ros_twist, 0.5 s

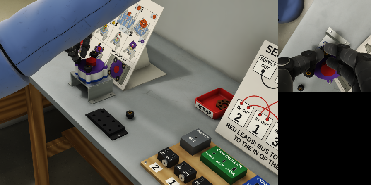R 588 11 134, 0 0 -100, 89 46 1, 1, tips 0 -13 175, 15 8 175, -15 14 177. Camera -158 -977 832, 60 57 -56, 71 -70 5

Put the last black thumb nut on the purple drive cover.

twist: {linear: {x: 0.002, y: -0.024, z: 0.052}, angular: {x: 0.01, y: 0.00, z: 0.37}}
gripper: {position: 0.028}
thumb: {thumb_x: 0.000, thumb_y: -0.016, thumb_z: 0.001}
index: {index_x: 0.000, index_y: 0.016, index_z: 0.002}
middle: {middle_x: 0.000, middle_y: 0.014, middle_z: 0.001}
